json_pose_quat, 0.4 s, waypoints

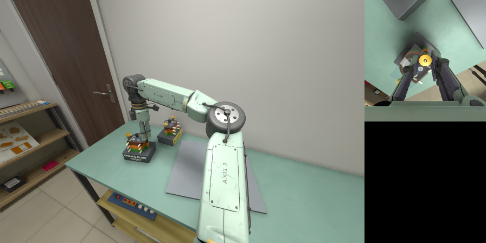R 619 386 947, 0 0 -100, -59 -81 0, 26. Base. Camera 239 34 1313, 79 32 -52, 37 -93 0
{"arm": {"position": [0.619, 0.386, 0.947], "rotation": [0.002, -0.951, 0.309, 0.000], "gripper": 0.026}, "base": [0.000, 0.000, 0.000]}

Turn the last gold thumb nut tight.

{"arm": {"rotation": [0.002, -0.892, 0.451, 0.000], "gripper": 0.018}, "base": [-0.001, 0.000, 0.000]}
